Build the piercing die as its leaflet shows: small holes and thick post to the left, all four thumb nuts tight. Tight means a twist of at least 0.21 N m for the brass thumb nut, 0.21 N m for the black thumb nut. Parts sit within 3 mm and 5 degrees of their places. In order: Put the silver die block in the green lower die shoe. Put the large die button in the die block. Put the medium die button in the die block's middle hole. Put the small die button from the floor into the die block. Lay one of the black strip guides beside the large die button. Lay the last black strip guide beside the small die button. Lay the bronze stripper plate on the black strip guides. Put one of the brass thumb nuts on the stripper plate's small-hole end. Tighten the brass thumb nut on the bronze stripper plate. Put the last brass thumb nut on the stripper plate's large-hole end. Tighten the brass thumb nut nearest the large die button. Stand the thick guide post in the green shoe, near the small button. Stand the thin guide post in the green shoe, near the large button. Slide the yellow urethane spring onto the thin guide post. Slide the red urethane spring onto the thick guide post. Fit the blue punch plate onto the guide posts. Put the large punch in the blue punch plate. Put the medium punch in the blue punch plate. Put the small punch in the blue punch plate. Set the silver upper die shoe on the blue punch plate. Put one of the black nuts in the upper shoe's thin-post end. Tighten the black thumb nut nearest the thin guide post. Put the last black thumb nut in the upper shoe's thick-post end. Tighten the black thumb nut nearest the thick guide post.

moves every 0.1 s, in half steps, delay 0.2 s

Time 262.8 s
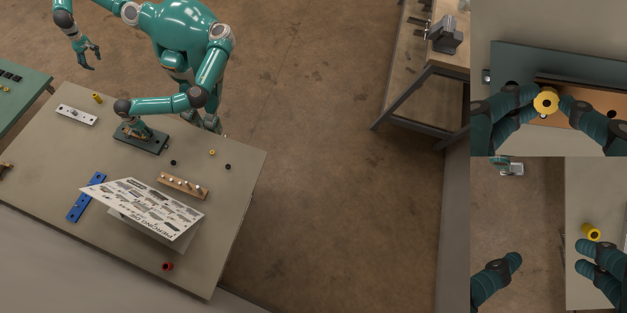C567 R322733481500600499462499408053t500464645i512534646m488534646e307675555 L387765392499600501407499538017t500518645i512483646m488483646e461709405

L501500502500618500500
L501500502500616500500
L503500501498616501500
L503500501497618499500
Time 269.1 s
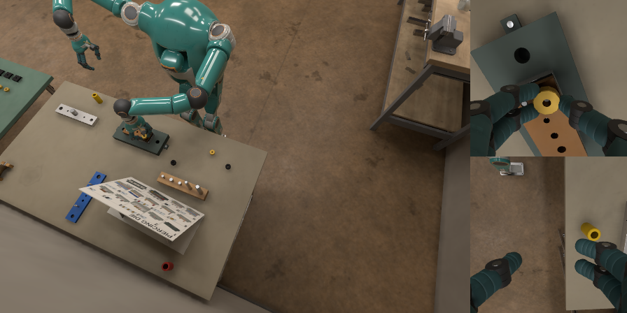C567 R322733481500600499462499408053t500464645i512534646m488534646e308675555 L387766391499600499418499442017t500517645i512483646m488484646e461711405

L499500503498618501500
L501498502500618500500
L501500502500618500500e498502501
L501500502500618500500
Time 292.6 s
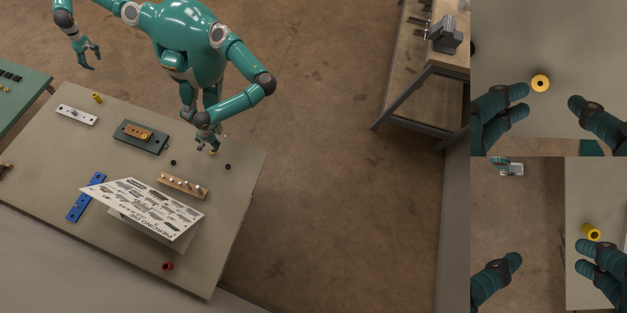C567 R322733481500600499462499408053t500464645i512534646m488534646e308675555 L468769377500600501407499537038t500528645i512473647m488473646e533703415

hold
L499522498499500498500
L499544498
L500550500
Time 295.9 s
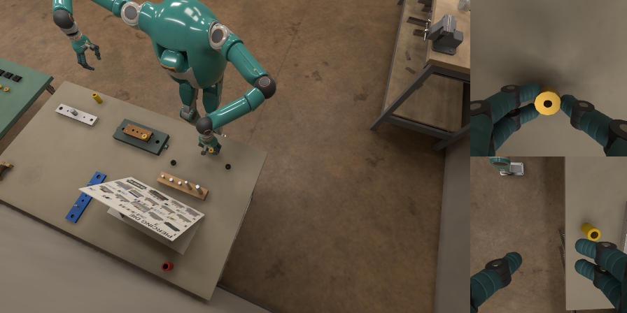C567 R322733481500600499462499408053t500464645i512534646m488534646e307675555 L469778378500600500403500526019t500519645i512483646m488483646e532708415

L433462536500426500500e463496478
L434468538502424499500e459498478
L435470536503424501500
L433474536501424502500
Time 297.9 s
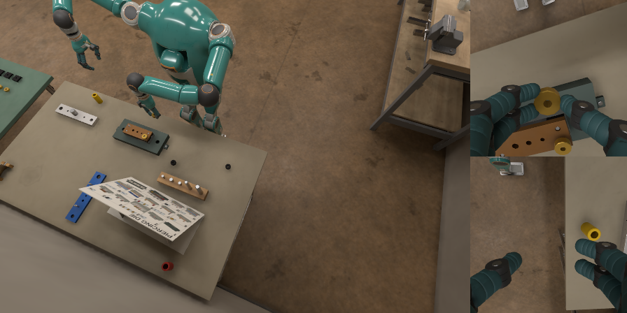C567 R322733481500600499462499408053t500464645i512534646m488534646e307675555 L400755416499600500574500432018t500519645i512484646m488483646e474703402

hold
hold
B503500495
B512501482
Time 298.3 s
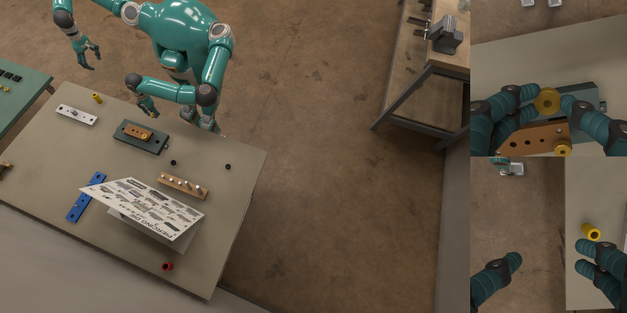C567 R322733481500600499462499408053t500464645i512534646m488534646e307675555 L398757417499600500581501441018t500519645i512484646m488483646e471703402

B523502464
L498502495 B533502449
B539502441
B539502441
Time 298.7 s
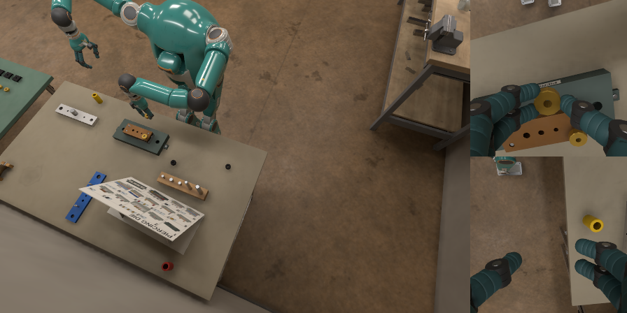C567 R318733483499600499455499411053t500464645i512534646m488534646e308675557 L389756414499600500576501435018t500519645i512484646m488483646e463703396

B534502448
B525502461
B513501479
hold
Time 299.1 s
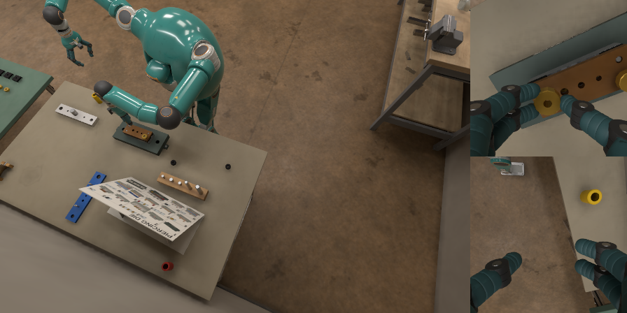C567 R309733487500600499442499419053t500464645i512534646m488534646e312675563 L368757408499600500565501424018t500519645i512484646m488483646e437703378

hold
Li500504499m500504499
hold
hold
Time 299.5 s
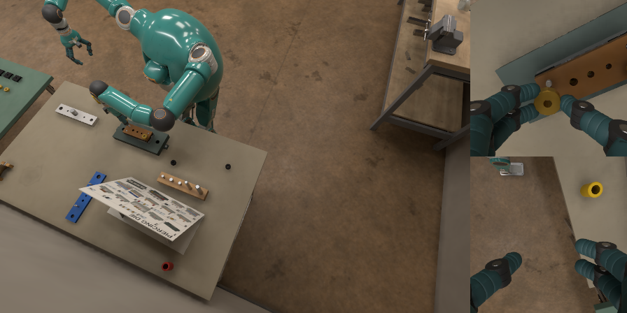C567 R308733490499600499439499421053t500464645i512534646m488534646e313675564 L364756408499600500562501422018t500519645i512484646m488483646e431703374

hold
hold
L501504502
L501524502500500497500
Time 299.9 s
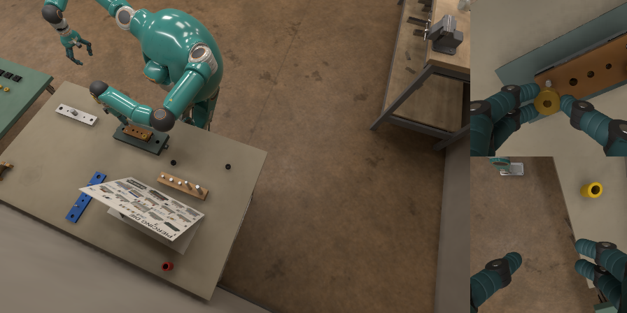C567 R307733489499600499439499421053t500464645i512534646m488534646e313675564 L364757408499600500562501422018t500519645i512483646m488483646e431703375

L501542502502500496500
L500532500
hold
hold
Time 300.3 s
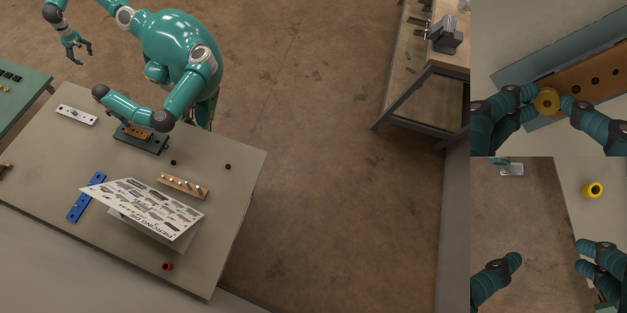C567 R307733489499600499439499421053t500464645i512534646m488534646e313675564 L364762408501600501562500422018t500519645i512483646m488483646e430706375

hold
hold
L503502500499500498500
L503504500
L501506502
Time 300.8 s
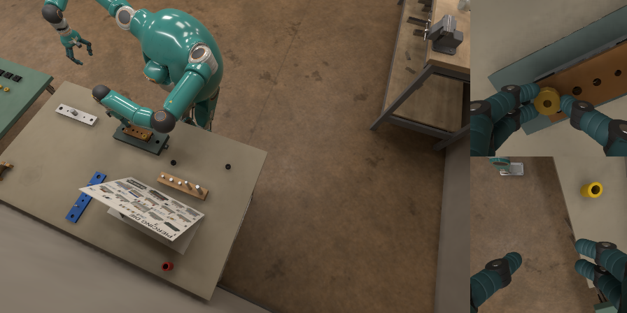C567 R307733489499600499439499421053t500464645i512534646m488534646e313675564 L364763408501600501562500422018t500519645i512483646m488483646e430707375

L500508500
L500508500
L500508500
hold
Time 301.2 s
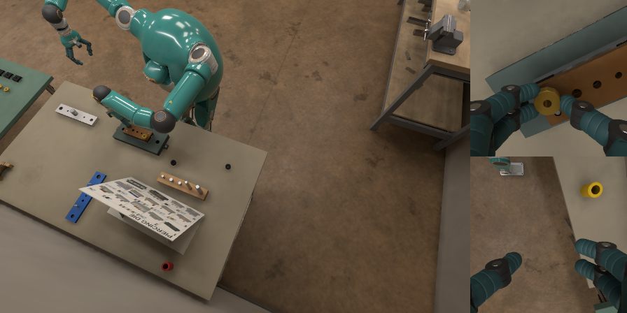C567 R307733489499600499439499421053t500464645i512534646m488534646e313675564 L364764408501600500562499422018t500519645i512483646m488483646e430707375

L500500500
hold
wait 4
L502500499500550500500
L500500500500598500500t500492497i500505499m500506499
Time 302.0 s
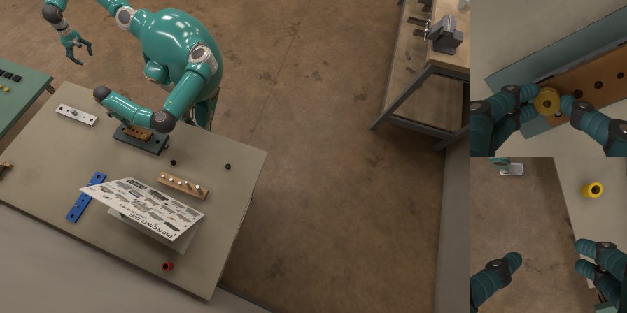C567 R307733489499600499439499421053t500464645i512534646m488534646e313675564 L364765408501600500562499422018t500519645i512483646m488483646e430708375

L500500500497614500500
L500500500497616500500t500491497
L500502500500616500500m500506498
L500502500500616500500
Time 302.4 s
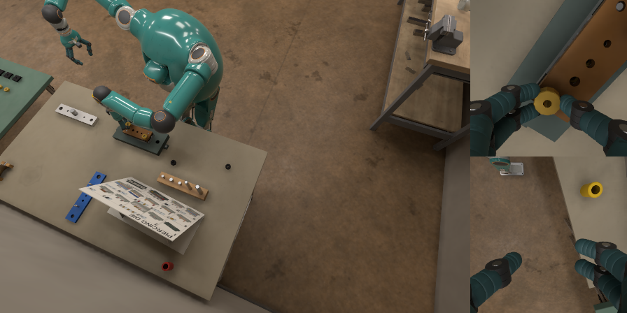C567 R307733489499600499439499421053t500464645i512534646m488534646e313675564 L364765408501600499509499400018t500519645i512483647m488483646e430707375

L501500502498616501500
L501500502498616501500
L500502500499616498500
L500500500499616498500
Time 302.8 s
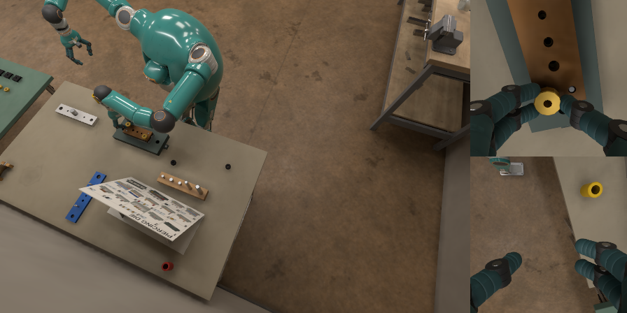C567 R307733489499600499439499421053t500464645i512534646m488534646e313675564 L364765408500600498429499429018t500519645i512484647m488484646e430707375

L501500502498616501500
L501502502498616501500
L501502502500616500500
L501500502500616500500
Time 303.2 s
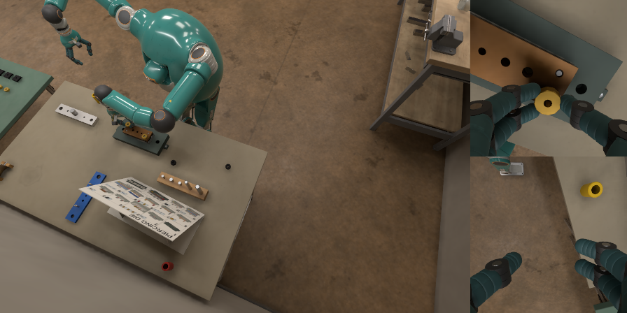C567 R307733489499600499439499421053t500464645i512534646m488534646e313675564 L364765408499600498400499509018t500519645i512484647m488484646e431706375

L503500500500614500500
L503502500500614500500
L501502502500616500500
L503500500498618501500
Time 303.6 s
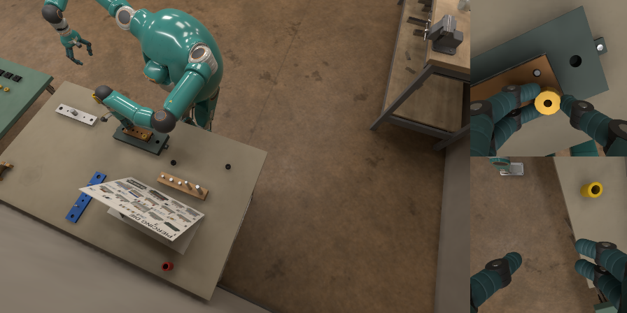C567 R307733489499600499439499421053t500464645i512534646m488534646e313675564 L364765408498600500443499582018t500519645i512484647m488484646e431706374

L503500500498618501500
L502502499499616498500
L502502499499616498500
L502500499500616500500
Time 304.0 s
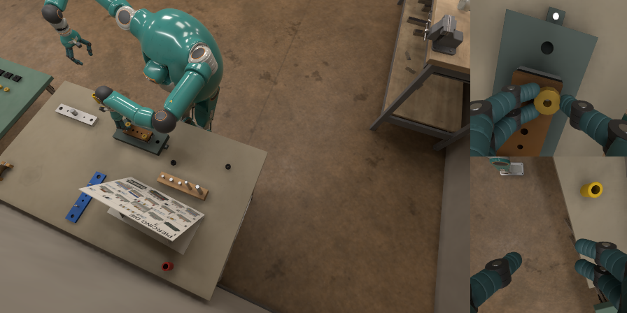C567 R307733489499600499439499421053t500464645i512534646m488534646e313675564 L364765409498600501527500596018t500518645i512483647m488484646e432706374

L502500499500616500500
L502502499500614500500
L500502500500616500500
L500500500498608501500
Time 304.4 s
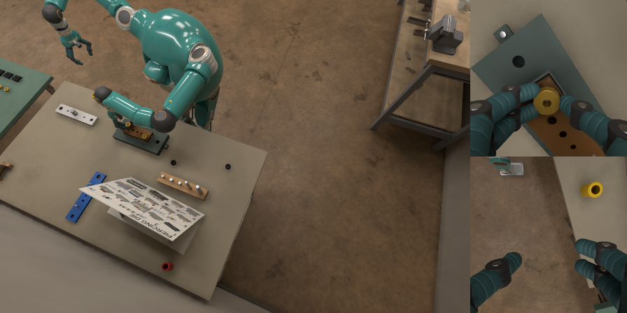C567 R307733489499600499439499421053t500464645i512534646m488534646e313675564 L364765408500600502586499550018t500518645i512483647m488483646e431706374

L500500500498568501500
hold
hold
hold
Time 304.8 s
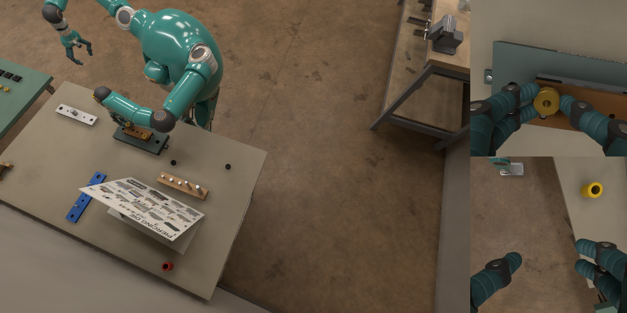C567 R307733489499600499439499421053t500464645i512534646m488534646e313675564 L364765408501600501596500473018t500518645i512483647m488483646e431706374

L500502500499500498500t500496498i500503499m500503499
L500502500497492500500t500499500i500501500m500501500
L500500500497450500500t500502500i500498500m500498500
L500500500500406500500t500503500i500497500m500497500
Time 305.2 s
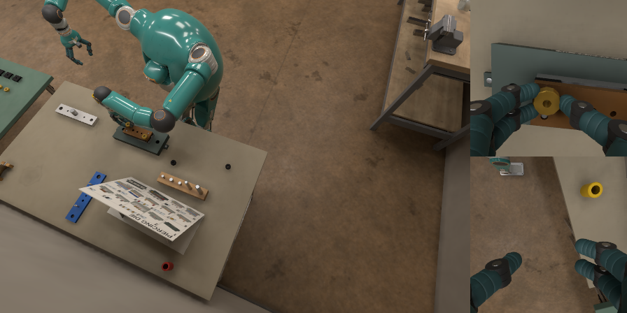C567 R307733489499600499439499421053t500464645i512534646m488534646e313675564 L364765408501600501595499469018t500518645i512483647m488483646e431705375

L500502500502386499500t500504500i500495500m500496500e500496500
L500500500500382500500
L498498501500382500500t500501500
L498500501501382502500i500498500m500499500
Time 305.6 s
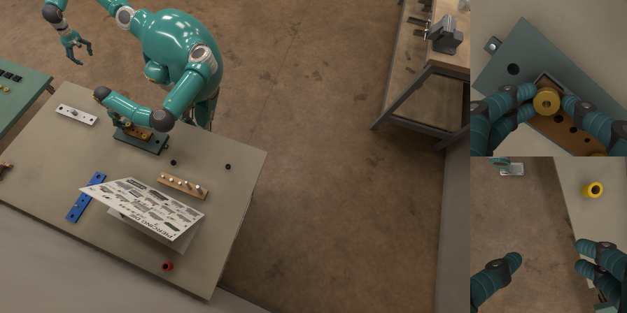C567 R307733489499600499439499421053t500464645i512534646m488534646e313675564 L364765408501600500593499538025t500522645i512480647m488479647e430705375

L498500501501382502500t500501500m500499500
L500500500500382500500
L500500500502382499500
L498500501503382500500
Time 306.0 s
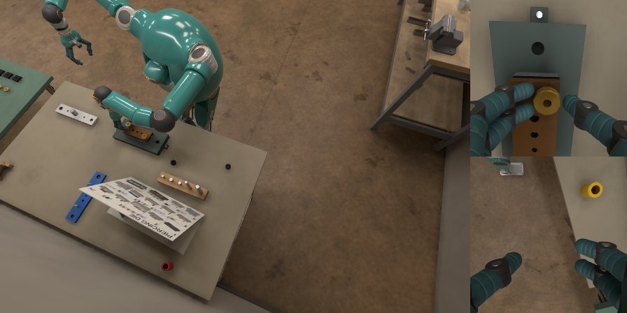C567 R307733489499600499439499421053t500464645i512534646m488534646e313675564 L364765409500600501539499592028t500523645i512477647m488478647e431705375

L497500500500382500500
L499500498500384500500
L500500500500382500500
L500502500500382500500
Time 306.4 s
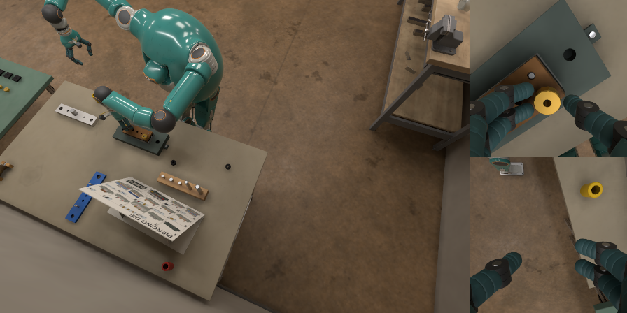C567 R307733489499600499439499421053t500464645i512534646m488534646e313675564 L364765408499600501444499583029t500524645i512477647m488478647e431706375

L500502500502384499500
L499500498503382500500
L499500498500382500500
L502500499500382500500
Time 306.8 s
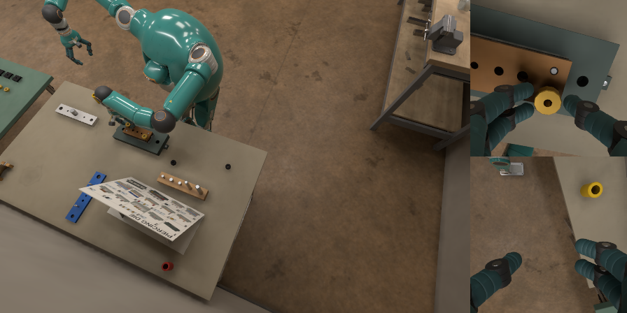C567 R307733489499600499439499421053t500464645i512534646m488534646e313675564 L364765408499600500400499508029t500524645i512477647m488478647e431706375

L502500499500382500500
L502500499500382500500e498496501
L500500500502382499500
L500500500502382499500
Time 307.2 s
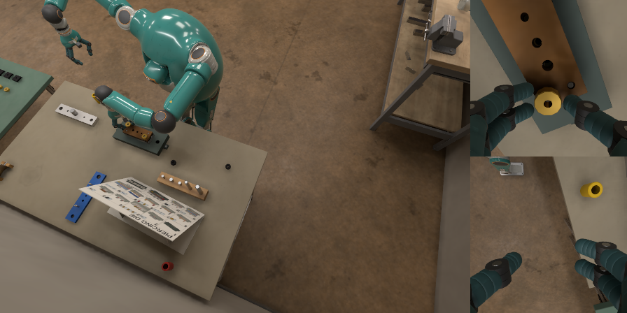C567 R307733489499600499439499421053t500464645i512534646m488534646e313675564 L364765408499600499431498427029t500524645i512477647m488478647e431707375

L502500499500382500500
L502500499500384500500
L503500500501382502500
L501500502501390502500
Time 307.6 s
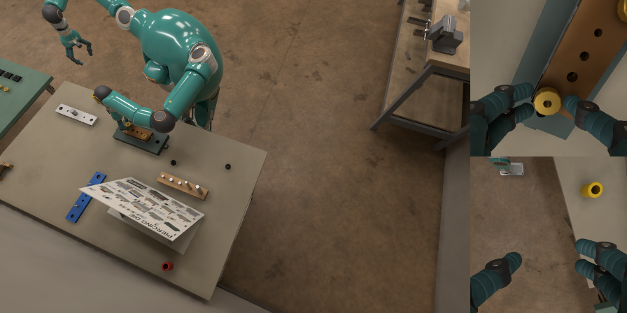C567 R307733489499600499439499421053t500464645i512534646m488534646e313675564 L364765408500600498513498401029t500524645i512477647m488478647e430707375

L500500500500432500500
hold
L500500500
hold
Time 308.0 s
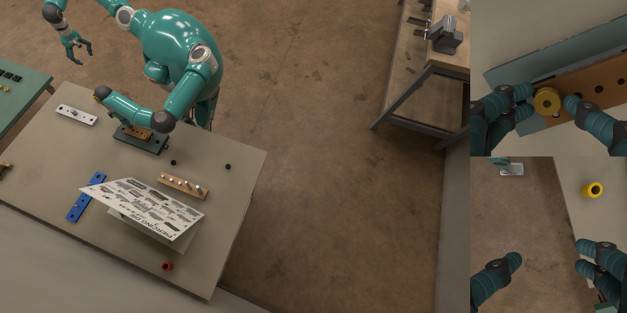C567 R307733489499600499439499421053t500464645i512534646m488534646e313675564 L364765408501600499570499428029t500524645i512477647m488478647e430708375

Lt500496500i500505500m500504500
Lt500495500i500506500m500505500
L500498500t500495500i500506500m500505500
L500498500500502500500t500495500i500506500m500505500
L502498499500510500500t500500499i500501499m500506500
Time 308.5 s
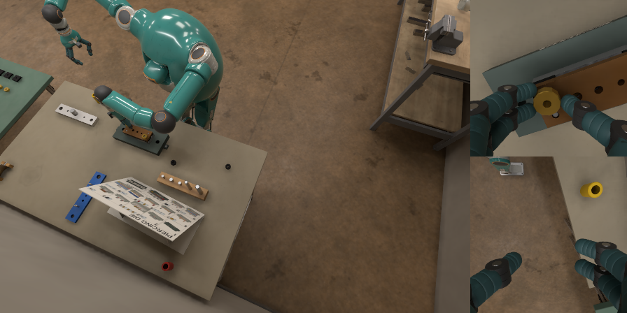C567 R307733489499600499439499421053t500464645i512534646m488534646e313675564 L364765408501600499569499428022t500520645i512481647m488481647e430708375

L500500500500550500500t500496499i500504499m500503499
L499500498500594500500t500491497i500508497m500507497
L499500498500614500500t500485494i500512495m500510495
L500500500500618500500t500486495i500511496
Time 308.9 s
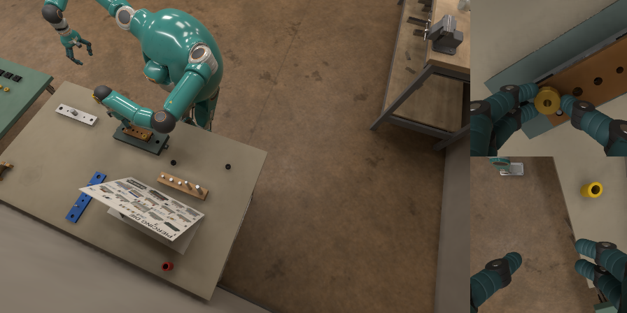C567 R307733489499600499439499421053t500464645i512534646m488534646e313675564 L364765408500600499548499412019t500519645i512482647m488483647e430708375

L500500500498618501500t500486495i500512496m500511496
L498498501498618501500t500486494
L498498501497618500500
L498500501499618498500
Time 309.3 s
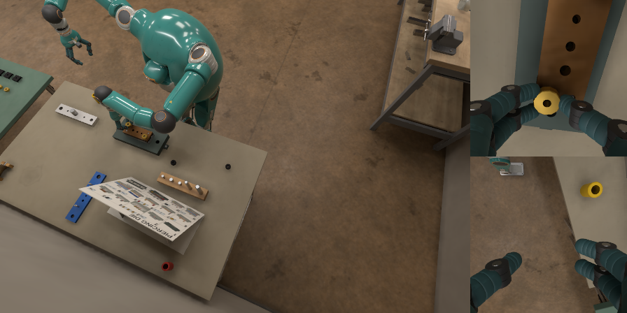C567 R307733489499600499439499421053t500464645i512534646m488534646e313675564 L364765408500600499473499404017t500518645i512483646m488484646e431707375

L498500501500618500500
L500500503500618500500
L501500502498618501500
L501500502498618501500
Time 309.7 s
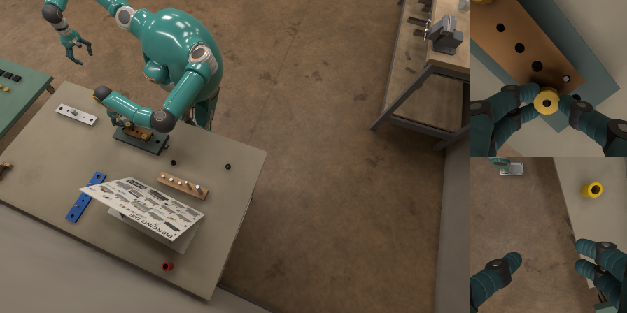C567 R307733489499600499439499421053t500464645i512534646m488534646e313675564 L364765408499600500404499471017t500517645i512483647m488484646e430707375

L501500502500618500500
L501498502500618500500
L501500502500618500500
L501500502500618500500
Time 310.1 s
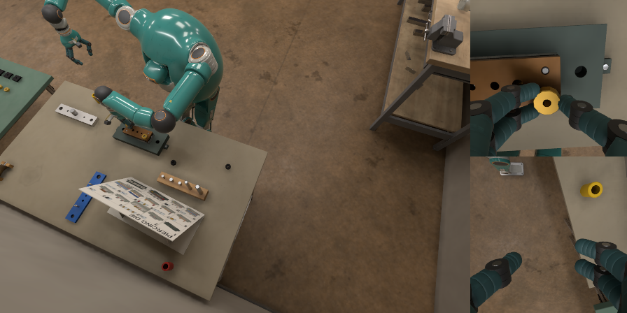C567 R307733489499600499439499421053t500464645i512534646m488534646e313675564 L364765409499600500418499557017t500517645i512483647m488484646e431706375

L501498502500618500500
L501500502498618501500
L503500500498618501500
L503498500500618500500
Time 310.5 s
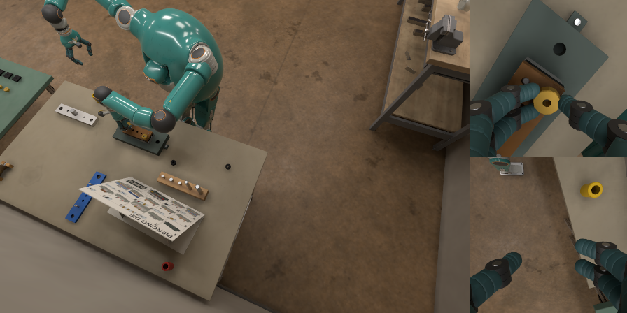C567 R307733489499600499439499421053t500464645i512534646m488534646e313675564 L364765409500600501492499600017t500517645i512483647m488484646e431706375

L503500500500618500500
L502500499500618500500
L502500499499620498500
L502500499499620498500
